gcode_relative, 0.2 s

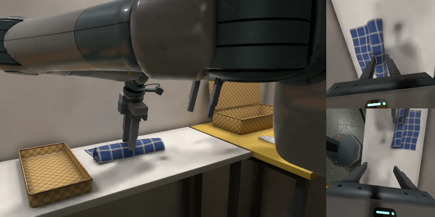R 594 -123 150, 0 26 -97, 100 -2 0, 100. L 662 130 57, 28 -1 -96, -96 1 -28, 39. Base. Camera -124 472 363, 83 -51 -21, -52 -85 0

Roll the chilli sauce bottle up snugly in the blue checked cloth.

T2 G91 G1 X16.8 Y-0.4 Z6.0 A0.0 B0.0 C0.0 S38.8
